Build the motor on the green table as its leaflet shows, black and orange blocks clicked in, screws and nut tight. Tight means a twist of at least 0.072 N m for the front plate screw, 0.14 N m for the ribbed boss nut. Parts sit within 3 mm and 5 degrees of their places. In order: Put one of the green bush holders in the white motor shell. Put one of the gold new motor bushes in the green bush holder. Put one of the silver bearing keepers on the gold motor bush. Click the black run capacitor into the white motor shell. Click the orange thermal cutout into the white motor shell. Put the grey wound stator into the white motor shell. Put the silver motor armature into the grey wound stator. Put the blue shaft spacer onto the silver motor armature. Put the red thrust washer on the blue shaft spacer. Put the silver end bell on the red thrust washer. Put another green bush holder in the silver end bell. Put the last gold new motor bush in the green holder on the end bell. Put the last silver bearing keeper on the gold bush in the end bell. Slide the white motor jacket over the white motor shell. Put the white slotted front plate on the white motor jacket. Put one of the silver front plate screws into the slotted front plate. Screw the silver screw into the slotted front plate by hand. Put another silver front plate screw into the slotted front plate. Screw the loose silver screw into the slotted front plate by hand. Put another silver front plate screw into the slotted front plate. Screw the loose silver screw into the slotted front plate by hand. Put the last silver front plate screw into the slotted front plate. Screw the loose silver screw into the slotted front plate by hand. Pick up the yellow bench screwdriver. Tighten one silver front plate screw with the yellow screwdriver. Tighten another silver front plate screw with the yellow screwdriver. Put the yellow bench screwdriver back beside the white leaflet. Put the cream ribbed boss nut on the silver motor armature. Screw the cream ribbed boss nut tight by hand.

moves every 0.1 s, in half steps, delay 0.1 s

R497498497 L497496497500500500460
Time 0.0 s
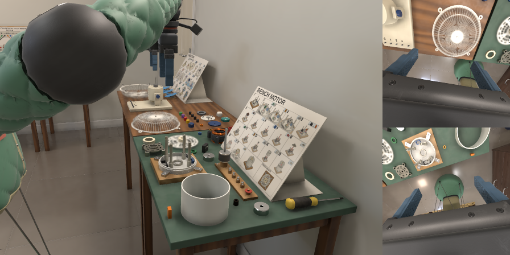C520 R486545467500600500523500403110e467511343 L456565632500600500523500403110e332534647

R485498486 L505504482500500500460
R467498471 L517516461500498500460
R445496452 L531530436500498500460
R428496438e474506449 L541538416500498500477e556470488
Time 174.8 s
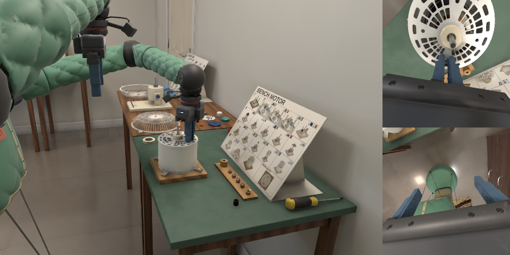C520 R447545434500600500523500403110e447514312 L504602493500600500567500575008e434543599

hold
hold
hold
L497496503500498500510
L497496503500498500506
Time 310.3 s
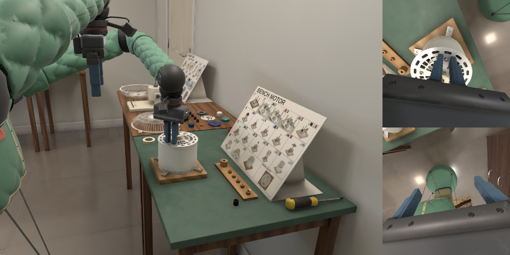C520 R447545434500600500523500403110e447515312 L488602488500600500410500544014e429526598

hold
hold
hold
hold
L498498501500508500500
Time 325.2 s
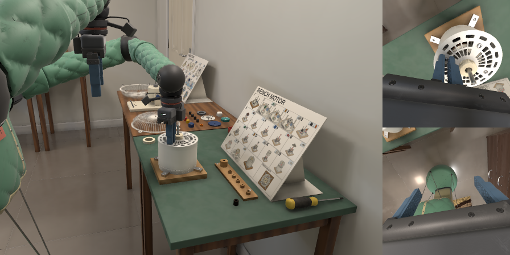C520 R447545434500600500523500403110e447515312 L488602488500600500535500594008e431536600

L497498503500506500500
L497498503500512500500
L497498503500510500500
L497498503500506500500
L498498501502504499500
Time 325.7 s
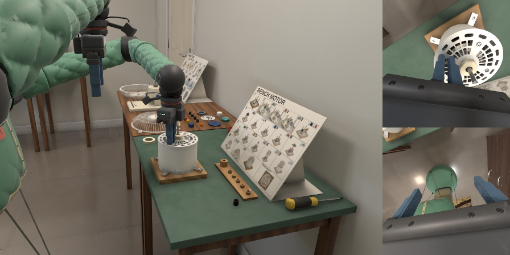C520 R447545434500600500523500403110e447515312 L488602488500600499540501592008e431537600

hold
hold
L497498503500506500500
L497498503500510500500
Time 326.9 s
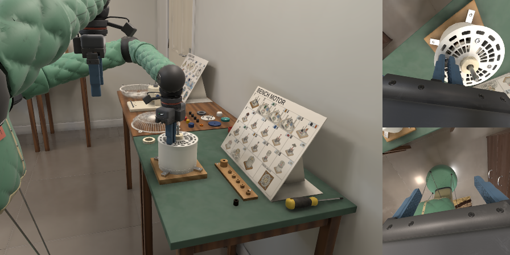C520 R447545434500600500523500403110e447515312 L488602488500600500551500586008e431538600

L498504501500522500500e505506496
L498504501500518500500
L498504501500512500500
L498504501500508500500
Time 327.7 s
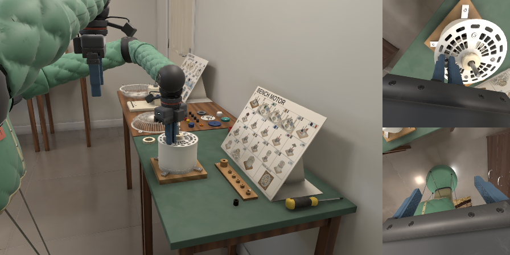C520 R447545434500600500523500403110e447515312 L488602488500600500565500576008e431538600

L498504501500512500500
L497504503500510500500
hold
L497504503500504500500
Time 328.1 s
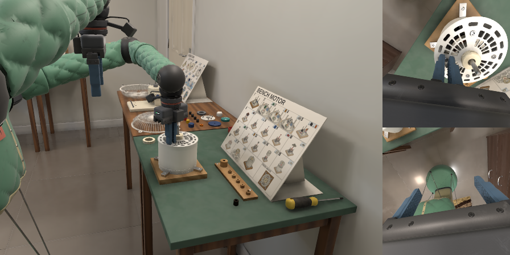C520 R447545434500600500523500403110e447515312 L488602488500600500570500571008e431539600

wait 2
L498500501
L498496501500500500510
L498496501500500500506
hold
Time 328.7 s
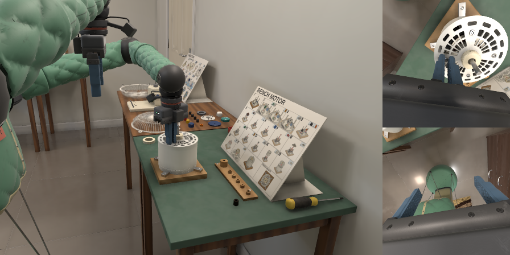C520 R447545434500600500523500403110e447515312 L488602488500600500571500570008e431539600

hold
hold
hold
L497496503
R498498501500502500460 L497494503
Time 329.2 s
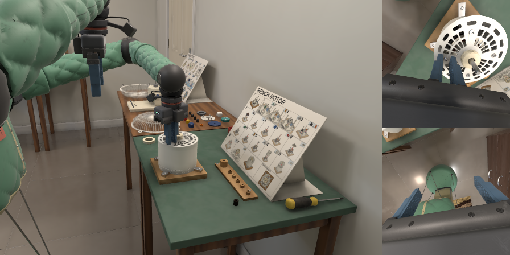C520 R447545434500600500523500403110e447515312 L488602488500600500571500570014e431539600

R511504501500510503460 L497486503
R525512502500518506460 L497472500499498498500
R542518503499528508460 L498456501499484498500
R551522503498534510474e514516504 L498446504500468500500e495470494
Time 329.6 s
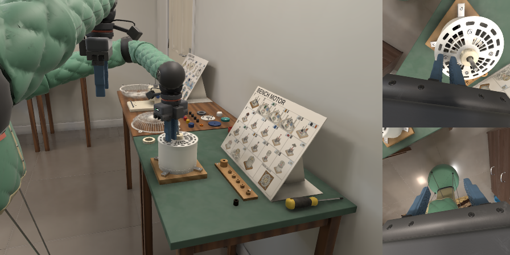C520 R452547434496600500511500401070e448517312 L488597488500600500568500573014e431537601

R554524504499538511500e511514504 L499442511500460500500
R552524502501538510500 L500444518500460500500
R554524504501538510500 L502452533500460500500
R555524505501536510500 L504462544500460500540
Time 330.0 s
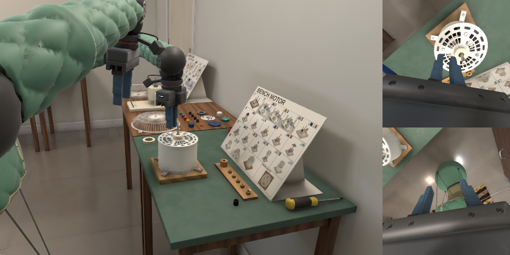C520 R464553434488599502484500401044e450520312 L489587492500600500545500589014e427529602

R555526505504536510500 L505474551500460500540e476488521
R555526505504538510500 L506484556500458500540
R554524504505538509500e508518501 L506492556500460500540
R558524505505538509500e510516502 L506496559500460500537
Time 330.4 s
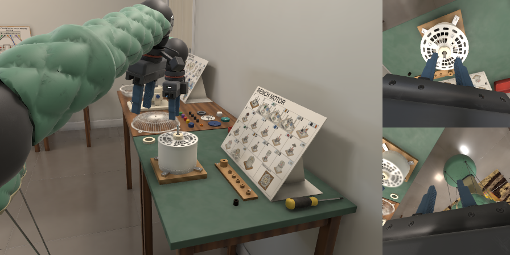C520 R476559435481598509458500409044e451524311 L490583502500600500517500599054e420527608

R558524505505538509500e510516502 L506500561500460500500
R555524505505538509500 L506500559500460500500
R555524505507538508500 L506502559500460500500
R555524505508536506500 L507502557500460500500
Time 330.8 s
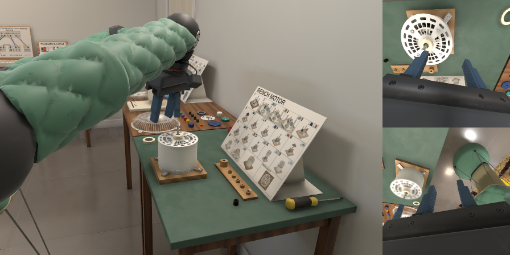C520 R488564436478596518435500424044e452527310 L492584515500600499487501599072e414528614

R556522507508536506500 L507504557500460500500e480508520
R559522507509538508500 L507506560502458499500e479504518
R558522508511538506500 L506508559502460499500e480506517
R558524505510538505500 L505510557500460500500e483512517
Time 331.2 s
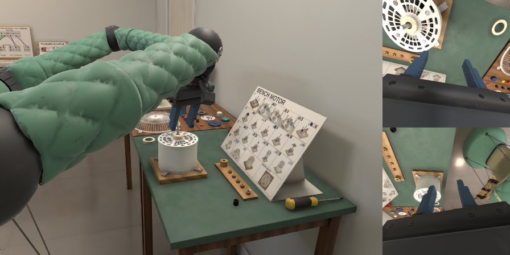C520 R501569437479593530417500444044e453532310 L494586526500600500460500591072e408528619

R561524506510538505500 L505510557500460500500e483512517
R561524506511538504500 L506510556500460500500e485512516
R561524506510538502500 L506512559500460500500e485514516
R561524506510538502500 L506512559500458500500e486514515
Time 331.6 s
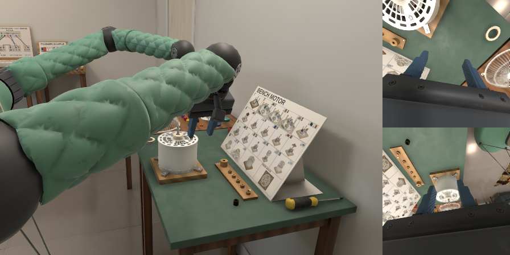C520 R514575438486590541405500468044e453535309 L496588538500600500435500576072e402530624

R560522508511538501500 L506510559500460500500e486510512
R563522506511538501500 L507510557500460500500
R562522504513538499500e511516506 L507510557500460500500
R562522504513538499500e512508511 L506510556500460500500
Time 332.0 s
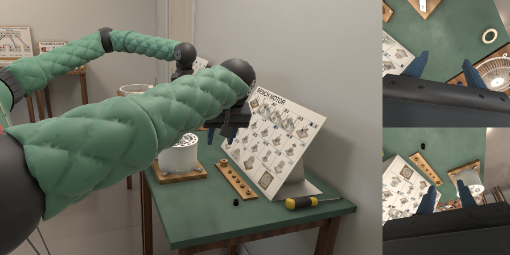C520 R527580439497586551400500495044e454538309 L498591550500600500416500554072e397531628

R562524504511538498500 L505510551502462499500
R562522504511538498500 L504510544502468499500
R564522503510538496500 L502504530500480500500
R565524502510538496500 L500502518500488500500
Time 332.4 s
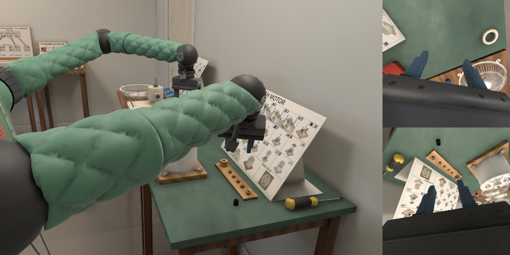C520 R541586440512582556402500522044e455539309 L499593559500600500406500534072e394533630

R564522503512538495500
R562522501512538495500e517500520
R564522500510538494500 L497496500500500500500
R564520500509538492500
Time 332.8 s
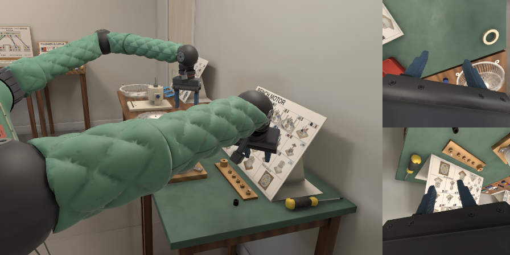C520 R555591440530577557412499547044e457539311 L499594559500600500405500532072e394533630

R562522501509538492500
R562524501509538492500
R562526501509538492500
R559526504508538491500
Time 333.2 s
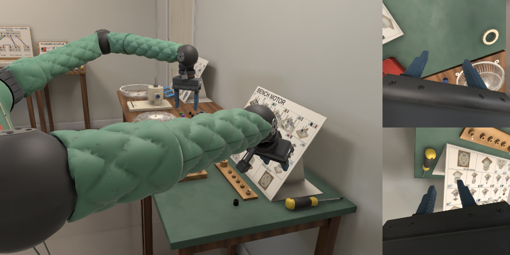C520 R568597440548571551427499569044e460538316 L499594559500600500405500532072e394533630

R558530508506538489500e538494552
R559534510508540488500e541502557
R559538513507538486500
R556542515507538486500
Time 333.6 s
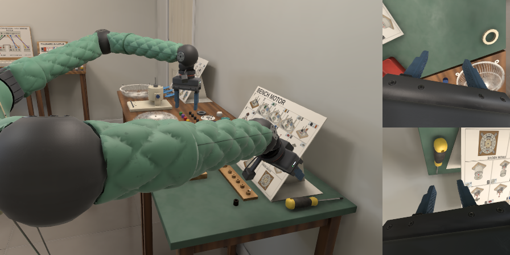C520 R581605442565565540448500585044e467538324 L499594560500600500405500532072e394533630

R550540515507534486500
R540534516505530488500
R528524510502522490500
R515514508500514494500e524522537
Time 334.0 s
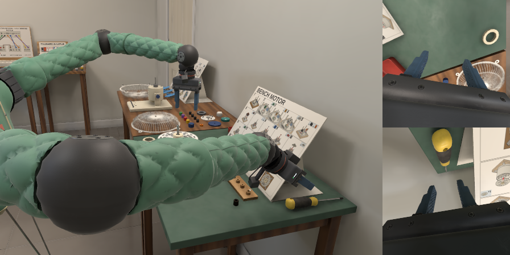C520 R590613445577558527467500594044e473547332 L499594559500600500405500532072e393533630

R506502500 L497496500
hold
hold
R498498501
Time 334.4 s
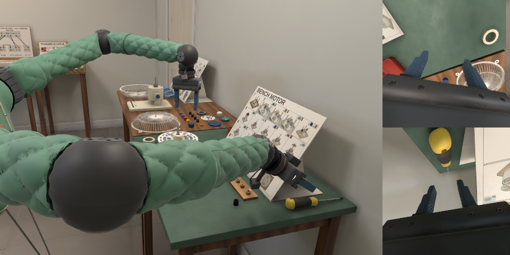C520 R591613445578557525469500595044e474548333 L499594560500600500405500532072e393533630

hold
hold
R499496498 L499498498
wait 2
L499496498
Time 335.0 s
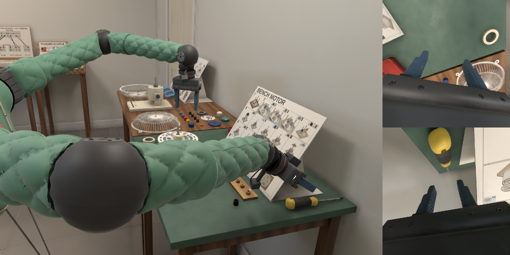C520 R591613445578557525469500595044e474548333 L499594559500600500405500532072e394533630

R499498498
hold
R498508501502502493497
R498522504505504485500
R500538506507506478500
R502542506509504474500e511578506
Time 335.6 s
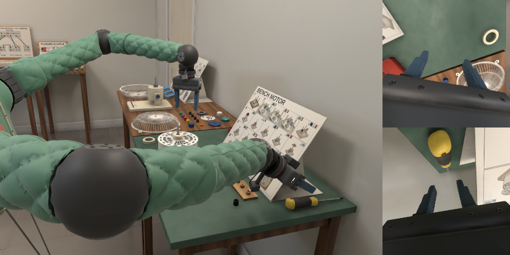C520 R591617446582552525471500596041e475556332 L499594559500600500405500532072e394533630

R500540506507502478500
R498538504
R497534500
R498532501
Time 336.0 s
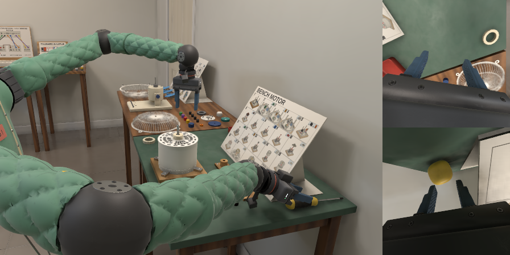C520 R592625447588541525473500596041e475566332 L499594559500600500405500532072e394533630

R497526500e505552512 Le512506495
R498518501e504560510
R499508498e502548506
Le512502492
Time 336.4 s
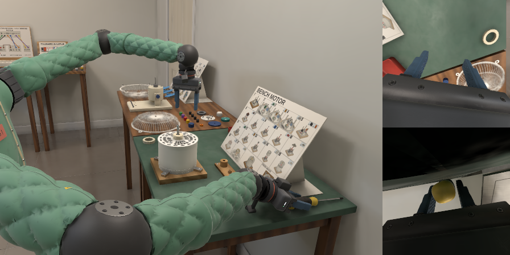C520 R592631447588541525473500596041e475574332 L499593559500600500405500532072e394532630

hold
hold
R497498500500500500460
hold
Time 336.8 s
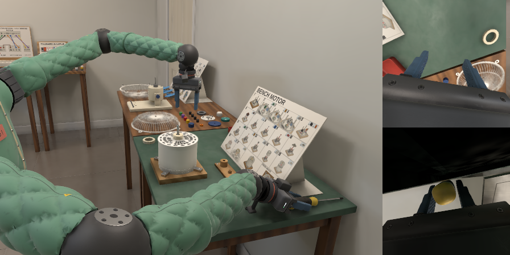C520 R592631447588541525473500596041e475574332 L499594559500600500405500532072e394532630

hold
hold
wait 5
R497494500
hold
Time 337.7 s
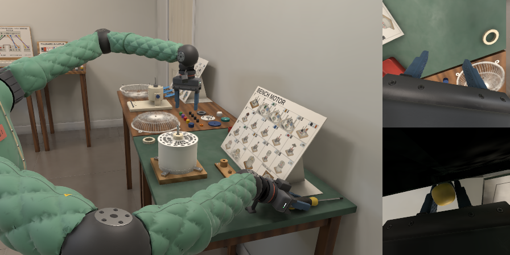C520 R592631447588541525473500596033e475574332 L499594559500600500405500532072e394532630

hold
hold
R496488498 L476512500500498500500
R493476495 L450528501500496500500
R483452486498500507500 L423542503500494500500
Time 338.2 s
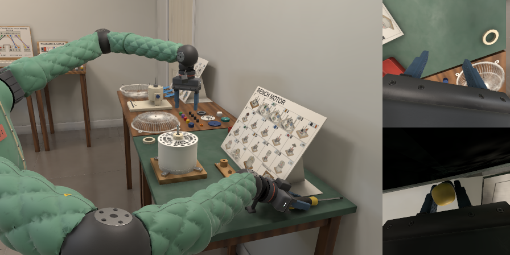C520 R591630447588541525473500596033e474573331 L497596559500600500405500531072e391534632

R469432477496500517500 L409552505500492500500e450528533
R458418470493500525500 L400558505500492500500
R451418471491498529500e487416485 L403556505500492500500
R452428478489494533500e489416494 L405556503500492500500
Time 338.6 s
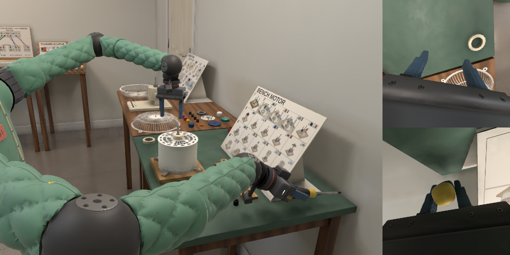C520 R585616442582552523473500596033e470559325 L478607560500600500403500526072e378540640

R454438484489492536500e494424505 L409558505498492501500
R451446492488490537500 L423562503498494501500
R448446495488490537500 L443562502498494501500
R449444497488490537500 L469546501500496500500
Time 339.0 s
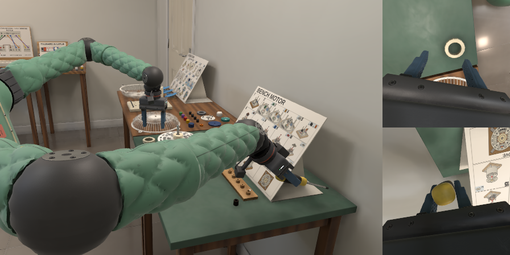C520 R575604439565573523467500594033e467544323 L461620561500600500402500521072e367547645

R448444495486490536500 L486528499
R448442495485490537500 L496510498
R448444495485490537500 L499500498
R448444501483490536500
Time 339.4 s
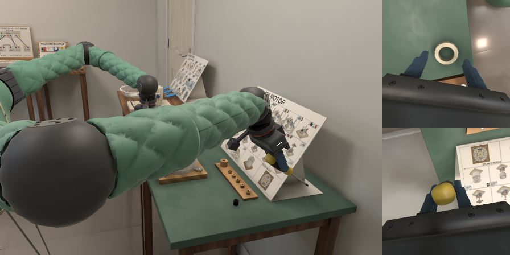C520 R565593438543588518461500592033e467536326 L459625561500600500402500519072e366549645

R444446503483490536500e517464544
R447450509482492534500
R448452513484490533500
R446452523485480526500
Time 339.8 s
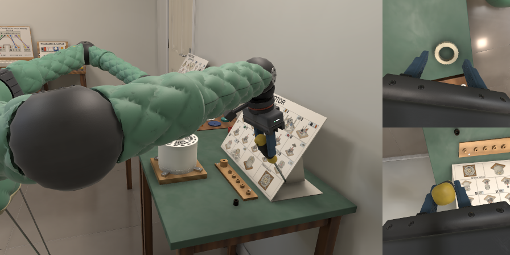C520 R554583440519598509454500589033e469529333 L459625561500600500402500519072e366549645

R444454530487470519500
R443454539489466515500
R445456543491464514500
R446460550489464512500e522480558
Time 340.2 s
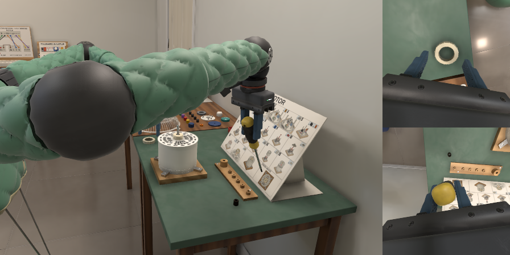C520 R543574447504600503437500578033e471524340 L459625561500600500402500519072e366549645

R445464553486464512500e522478565
R445464556486466512500e521476569
R445464556488464511500e521480569
R447464554487466509500e519480571
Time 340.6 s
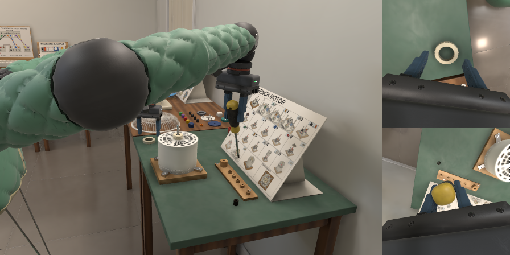C520 R532567458496600494419501559033e474518351 L459626561500600499402500519072e366549645

R447464552485466507500e518480572
R448464553485466507500e513474576
R448464556485464507500e504458581
R449464555486464505500e496444583
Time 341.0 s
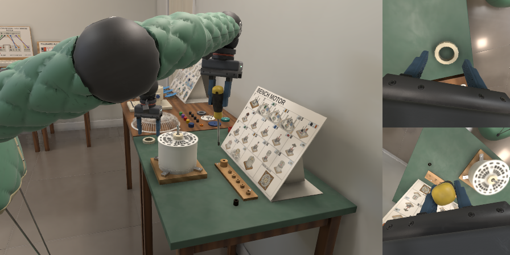C520 R521560470494598482407501537033e475511364 L459625561500600499402500519072e366549645

R448462553484464503500e487434586
R450466552484464503500e477424589
R454476551486468502500e471426589
R460498548490478501500e483456578
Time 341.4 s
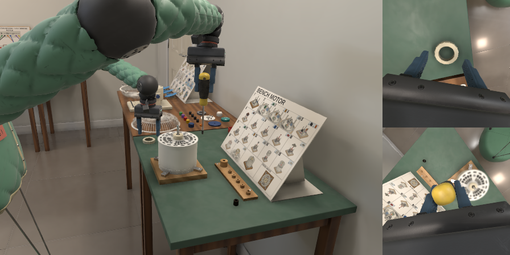C520 R511554481497595470401501512033e469494380 L459625561500600499402500519072e366549645

R464520544494486500500
R475534532
R483534523
R488526513
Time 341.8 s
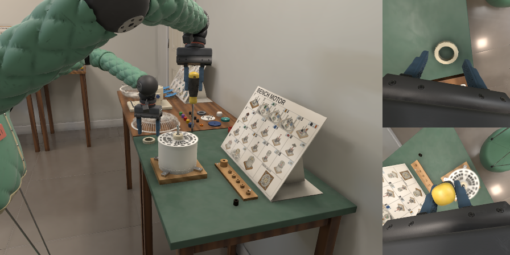C520 R505559490500594466400501503033e470493388 L459625561500600499402500519072e367549645

R491514508
R494504502
hold
hold
